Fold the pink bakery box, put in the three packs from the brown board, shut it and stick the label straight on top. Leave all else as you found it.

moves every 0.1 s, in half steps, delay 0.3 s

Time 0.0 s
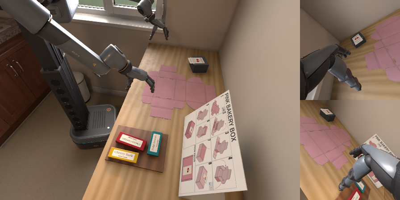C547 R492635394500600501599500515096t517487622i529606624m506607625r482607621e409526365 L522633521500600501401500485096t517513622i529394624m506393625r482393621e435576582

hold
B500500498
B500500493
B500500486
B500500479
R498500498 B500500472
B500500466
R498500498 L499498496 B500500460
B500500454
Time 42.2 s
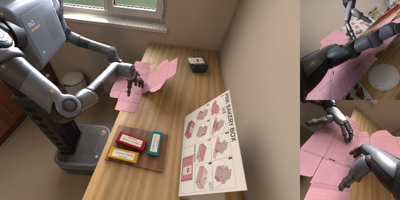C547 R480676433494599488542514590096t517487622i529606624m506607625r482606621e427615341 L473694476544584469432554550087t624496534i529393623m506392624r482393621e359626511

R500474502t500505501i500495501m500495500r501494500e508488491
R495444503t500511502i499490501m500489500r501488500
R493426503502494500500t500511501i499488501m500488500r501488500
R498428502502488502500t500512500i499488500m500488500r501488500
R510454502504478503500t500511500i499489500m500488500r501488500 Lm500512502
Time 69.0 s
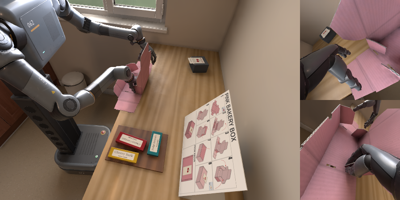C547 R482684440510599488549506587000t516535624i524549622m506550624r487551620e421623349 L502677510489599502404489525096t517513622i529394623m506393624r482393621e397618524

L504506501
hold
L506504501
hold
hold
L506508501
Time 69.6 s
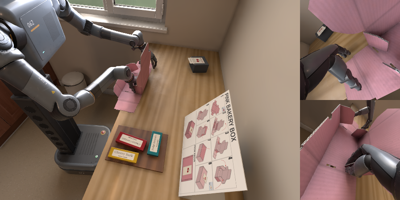C547 R482684440510599488549506587000t516535624i524549622m506550624r487551620e421623349 L502682510490599503404490525096t517513622i529394623m506393624r482393621e397619523

L506512501
L506512501
L506512499
L504512499
R506504501500500500500 L506504501
L504504501
hold
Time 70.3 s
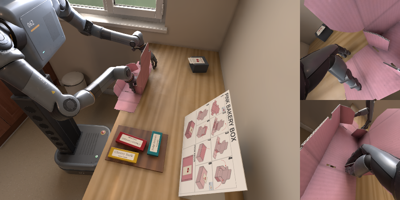C547 R482684440510599488549505587000t516535623i524550622m506550624r487551620e421623349 L503684510491600503404490525096t517513622i529394623m506393624r482393621e397620522

hold
hold
Rt501513496i500495498m500496498r500499500
hold
L498504500
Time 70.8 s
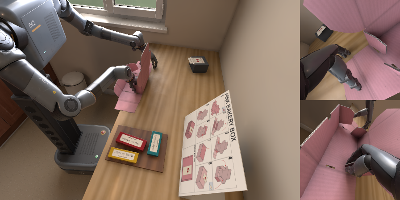C547 R483684441510599488549505587000t517537623i524552623m506551625r487551621e421623349 L503684510491600503404490525096t517513622i529394623m506393624r482393621e397620522

R500512498 L489504502500498502500
R500516498 L481506504
R498518498 L476506507500496502500m500501501
L474506507500494502500
L472506508500492502500m500503501
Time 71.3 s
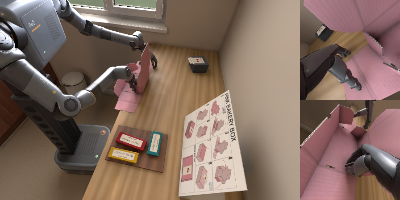C547 R483684441510599489549505587000t517536624i524551623m506551625r487551621e421623349 L502684510490600502404490524096t517513622i529394623m506392624r482393621e395620523

L472506508502492502500
L480506506m500504501
L491506502500498502500m500505501
hold
Lm500506501
